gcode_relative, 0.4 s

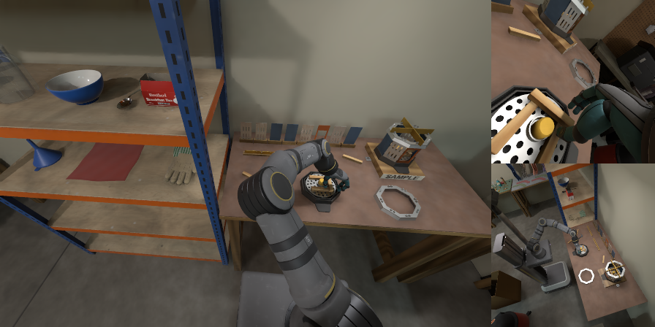R 490 -124 58, 0 -1 -100, -6 -100 1, 35, tips 13 15 104, 18 64 106, 3 63 105. Base. Camera 19 166 668, 68 6 -73, 9 -100 0

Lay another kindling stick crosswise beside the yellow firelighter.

G91 G1 X-2.5 Y6.4 Z21.5 A0.0 B0.0 C1.0 S35.8
